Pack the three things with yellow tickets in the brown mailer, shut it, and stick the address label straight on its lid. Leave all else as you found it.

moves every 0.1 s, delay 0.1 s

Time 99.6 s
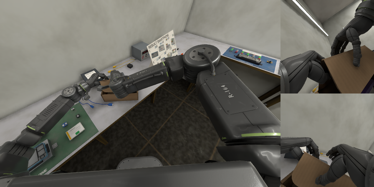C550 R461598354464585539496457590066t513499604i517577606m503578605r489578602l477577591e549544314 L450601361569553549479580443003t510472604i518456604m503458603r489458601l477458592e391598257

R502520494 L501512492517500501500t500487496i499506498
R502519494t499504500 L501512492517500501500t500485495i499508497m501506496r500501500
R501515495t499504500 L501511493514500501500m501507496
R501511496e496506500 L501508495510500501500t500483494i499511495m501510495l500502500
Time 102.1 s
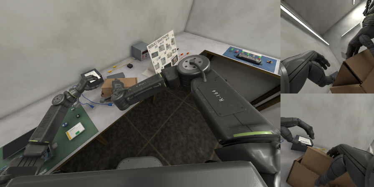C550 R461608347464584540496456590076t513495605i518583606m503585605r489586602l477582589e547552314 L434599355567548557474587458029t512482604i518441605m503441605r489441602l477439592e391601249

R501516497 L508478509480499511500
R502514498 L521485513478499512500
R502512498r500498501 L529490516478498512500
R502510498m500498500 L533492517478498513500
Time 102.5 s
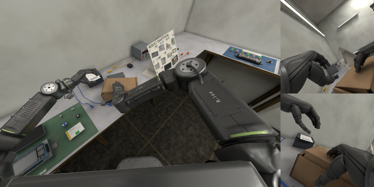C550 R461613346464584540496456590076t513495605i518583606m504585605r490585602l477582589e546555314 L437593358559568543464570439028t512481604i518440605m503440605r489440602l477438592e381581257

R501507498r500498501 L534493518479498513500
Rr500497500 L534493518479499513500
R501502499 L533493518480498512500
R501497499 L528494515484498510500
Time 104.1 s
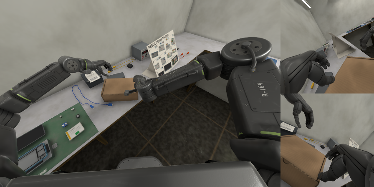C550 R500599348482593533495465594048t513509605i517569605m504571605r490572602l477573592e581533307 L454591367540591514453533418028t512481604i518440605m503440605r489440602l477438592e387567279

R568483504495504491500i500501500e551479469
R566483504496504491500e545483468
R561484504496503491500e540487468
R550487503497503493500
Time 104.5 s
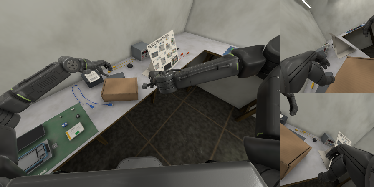C550 R523594349492595529496471596049t513509605i517571605m504571605r490572602l477573592e597528296 L454591367540591514453533418028t512481604i518440605m503440605r489440602l477438592e387567279

R536491502497502495500
R521494501e513503489
R510497500499501498500
hold
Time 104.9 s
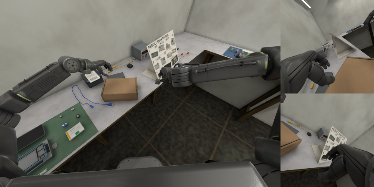C550 R534591350498597526497474597049t513509605i517571605m504571605r490572602l477573592e603528290 L454591367539591514453533418028t512481604i518440605m503440605r489440602l477438592e387567279

hold
hold
B500499501
B499494508
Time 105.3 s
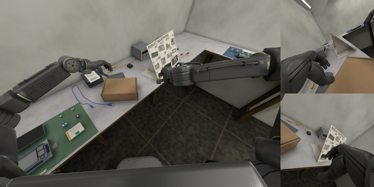C550 R535591350499597526497474597049t513509605i517571605m504571605r490572602l477573592e603528290 L454591367539591514453533418028t512481604i518440605m503440605r489440602l477438592e387567279

B497485522
B495473538
B493464551
B492457560
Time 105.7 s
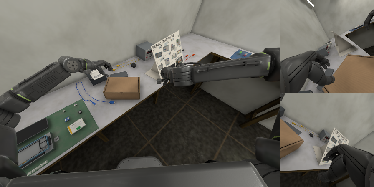C550 R535591349499597526497474597049t513509605i517571605m504571605r490572602l477573592e604528289 L455591367540591514453533418028t512481604i518440605m503440605r489440602l477438592e388567279

B492452566
B492450569
B492452568
B493457562
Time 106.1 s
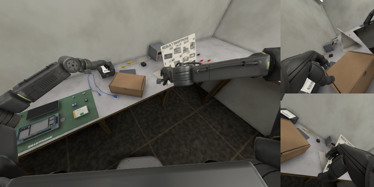C550 R535591350499597526497474597049t513509605i517571605m504571605r490572602l477573592e603528290 L454591367539591514453533418028t512481604i518440605m503440605r489440602l477438592e386567279

B494463552
B495472540
B496482526
B498493511
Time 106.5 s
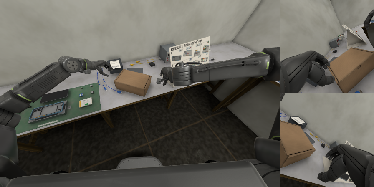C550 R535591350499597526497474597049t513509605i517571605m504571605r490572602l477573592e602528290 L454591367539591514453533418028t512481604i518440605m503440605r489440602l477438592e386567279

hold
hold
hold
hold
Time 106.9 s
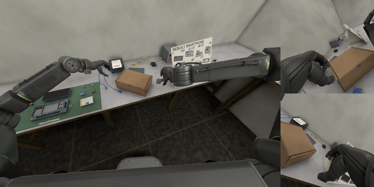C550 R535591350499597526497474597049t513509605i517571605m504571605r490572602l477573592e604528290 L454591367540591514453533418028t512481604i518440605m503440605r489440602l477438592e387567279

hold
L501501502501498501500
L501504507502495501500
L502508514505490502500
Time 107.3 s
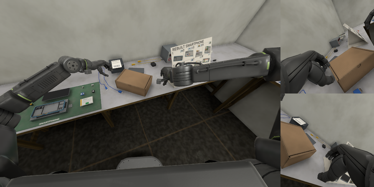C550 R535591350499597526497474597049t513509605i517571605m504571605r490572602l477573592e603528290 L454591368539591515455533417028t512481604i518440605m503440605r489440602l477438592e387567279

L504511520507485503500
L505514524509482504500
L506515527510480505500
L506515529511480505500
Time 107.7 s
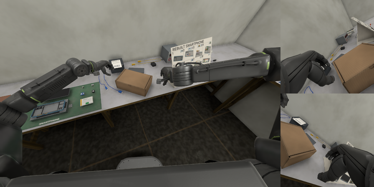C550 R535591350499597526497474597049t513509605i517571605m504571605r490572602l477573592e603528290 L455596376531590529469539413028t512481604i518440605m503440605r489440602l477438592e390570282

L506515530511479505500
L506516530511479505500
L506516530511478505500
L505516531511478505500
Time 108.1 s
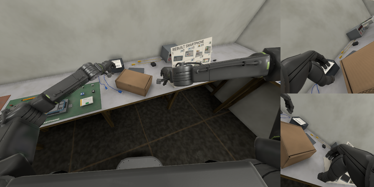C550 R535591349499597526497474597049t513509605i517571605m504571605r490572602l477573592e603528290 L457601387517587546487548413028t512481604i518440605m503440605r489440602l477438592e400580287

L505516531511478505500
L505517530511478505500e547524517
L506518530511478505500
L506516529510478505500
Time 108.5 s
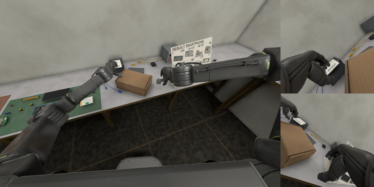C550 R535591349499597526497474597049t513509605i517571605m504571605r490572602l477573592e603528290 L458607398500581558505558419028t512481604i518440605m503440605r489440602l477438592e415588292

L506515526510480505500
L505512521508484504500
L503509514506489503500
L501504508503493502500
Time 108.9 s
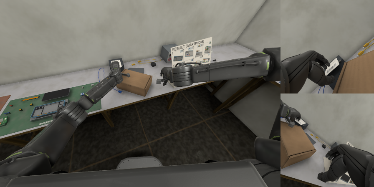C550 R535591349499597526497474597049t513509605i517571605m504571605r490572602l477573592e603528290 L460612406485575564518566427028t512481604i518440605m503440605r489440602l477438592e430591296

hold
L500500500
hold
hold
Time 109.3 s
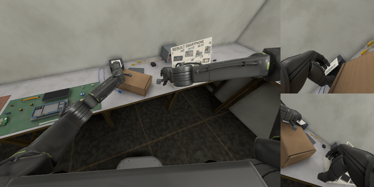C550 R535591349499597526497474597049t513509605i517571605m504571605r490572602l477573592e603528290 L460612407482575564519567428028t512481604i518440605m503440605r489440602l477438592e432591297

hold
hold
L498499499
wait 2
L499499498
L499499498
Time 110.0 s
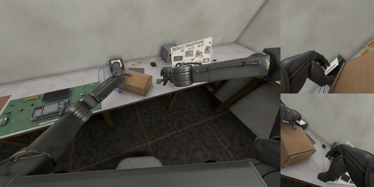C550 R535591349499597526497474597049t513509605i517571605m504571605r490572602l477573592e603528290 L460612407482575564519567428028t512481604i518440605m503440605r489440602l477438592e432591297

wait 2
L498501502
L497502505501501500500t500498500i500503500m500503500r500503500l500503500
L496504510i500501500m500501500r500504500l500504500
L495504513t501494499i500503499m500502499
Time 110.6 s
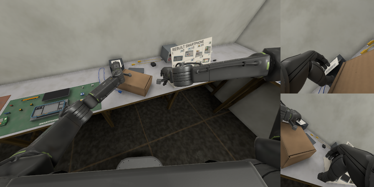C550 R535591349499597526497474597049t513509605i517571605m504571605r490572602l477573592e603528290 L459613409482574564519567428026t512480604i518442605m503442605r489442602l477440592e433590298

L495503515500501500500t500497500i500502500m500502500
L494501515t500497500i500502500
L496500511t500501501i500500501
L497499508t500499500i500501500
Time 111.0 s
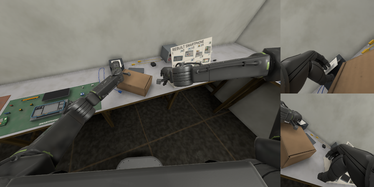C550 R535591349499597526497474597049t513509605i517571605m504571605r490572602l477573592e603528290 L458614414483574565518567428020t513477604i518444605m503444605r489444602l477442592e438587300

L498499503t500501500
hold
hold
Lt500498500i500502500m500503500r500503500l500503500
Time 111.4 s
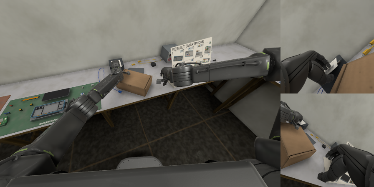C550 R535591349499597526497474597049t513509605i517571605m504571605r490572602l477573592e603528290 L457614416483574565518567428021t513478604i518445605m503444605r489444602l477442592e439586301

Lt500496500i500504500m500505500r500505500l500505500
Lt500496500i500504500m500505500r500505500l500505500
Lt500496500i500505500m500505500r500505500l500505500
Lt500496500i500505500m500505500r500505500l500505500
Lt500496500i500505500m500501500r500505500l500505500
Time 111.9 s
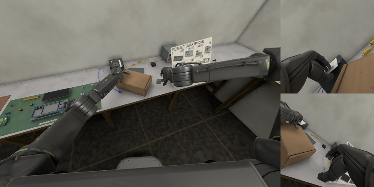C550 R535591349499597526497474597049t513509605i517571605m504571605r490572602l477573592e603528290 L457614416483574565518567428011t513473604i518450605m503449606r489450602l477449592e439586301

Lt500495500i500505500r500505500l500505500
Lt500497499i500502499m500503499r500504500l500504500
Lt501494498i500503499m500504499
L499497499
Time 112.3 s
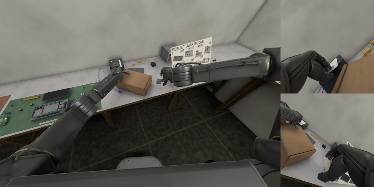C550 R535591350499597526497474597049t513509605i517571605m504571605r490572602l477573592e603528290 L457614416483574565518567428009t512473605i518452606m503451606r489455603l477455592e439586301

L500494497i500502499
L500489495500500499500t501494499i500503499m500504499l500502500
L501482493t500496499i499503499r501503499
L502474491i499504499
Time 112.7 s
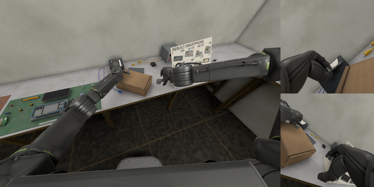C550 R535591349499597526497474597049t513509605i517571605m504571605r490572602l477573592e603528290 L457612415483574565518567428001t513468604i518454605m503454605r489456603l477456592e437586300

L503466489m500502499r500501499l500501500e484495500
L503460488t500497499
L503457487i500501500
L507458484500503500500
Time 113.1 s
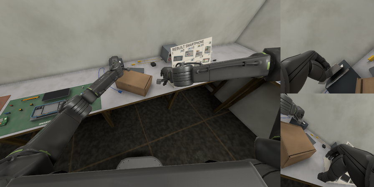C550 R535591349499597526497474597049t513509605i517571605m504571605r490572602l477573592e603528290 L458600412483574565519567428000t513467603i517456605m503455604r490457602l477457592e431585300

L512461480500507500500
L522467474500512500500
L530472468500517500500e477498493
L537479464500522500500e476499491
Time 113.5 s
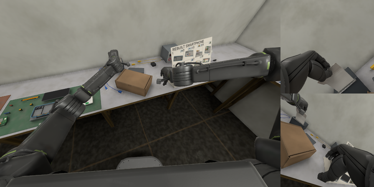C550 R535591349499597526497474597049t513509605i517571605m504571605r490572602l477573592e603528290 L463588405489574566512567427000t513466603i517456605m503455604r489457602l477457592e424584299

L541484462500524500500e477499491
L544489461500525500500
L545493461500525500500
L544499462500525500500i500502499
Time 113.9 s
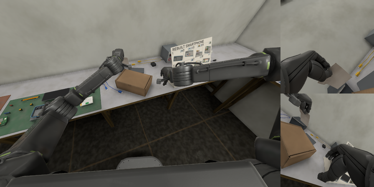C550 R535591349499597526497474597049t513509605i517571605m504571605r490572602l477573592e603528290 L477583393506574567492567426000t513466603i517456605m503455604r489457602l477457592e417584296

L542506465500524499500t500498500
L534510472499520499500
L524510481499514499500l500501500
L514507489500509500500t500497499m500501500
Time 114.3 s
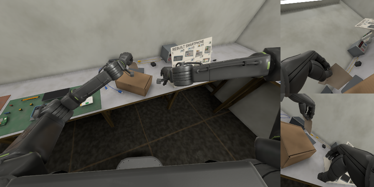C550 R535590350499597526497474597049t513509605i517571605m504571605r490572602l477573592e603528290 L491584382523574563474567430000t513467604i517456605m503455604r489457602l477457592e415585294

L506504494500504500500
L502501497
hold
hold
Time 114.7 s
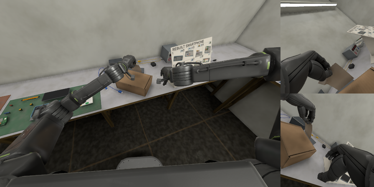C550 R535590349499597526497474597049t513509605i517571605m504571605r490572602l477573592e603528290 L493586380526574562470567432000t513466603i517456605m503456605r489457602l477458592e414586294

L499498500
L499497501
L499500501
L498504501
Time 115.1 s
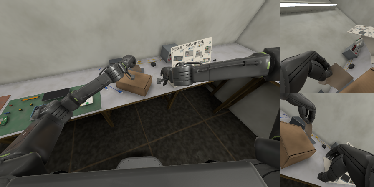C550 R535590349499597526497474597049t513509605i517571605m504571605r490572602l477573592e603528290 L493586380526574562470567432000t513466603i517456605m503456605r489457602l477458592e415585294

L498510498
L497514494
L496516489e494508491
L494516486
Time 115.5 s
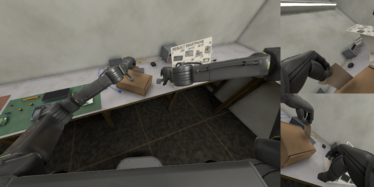C550 R535591349499597526497474597049t513509605i517571605m504571605r490572602l477573592e603528290 L492590379526574562470567432000t513466603i517456605m503456605r489457602l477458592e414588292

L494515485
L494516485
L494517485
L494518486
